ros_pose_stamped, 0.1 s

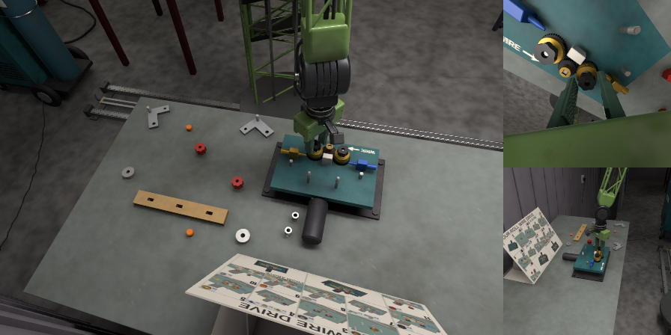R 790 -111 941, 0 0 -100, 42 -91 0, 34. Base. Camera 1264 -305 1648, -54 3 -84, 20 97 -10
pose: {position: {x: 0.7898, y: -0.1112, z: 0.9405}, orientation: {x: -0.977, y: -0.215, z: -0.001, w: 0.001}}
gripper: {position: 0.0341}
base: {forward: 0.0000, left: 0.0000, turn_left: 0.000}

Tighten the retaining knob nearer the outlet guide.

pose: {position: {x: 0.7898, y: -0.1112, z: 0.9404}, orientation: {x: -0.926, y: -0.377, z: 0.000, w: 0.001}}
base: {forward: 0.0000, left: 0.0001, turn_left: 0.000}
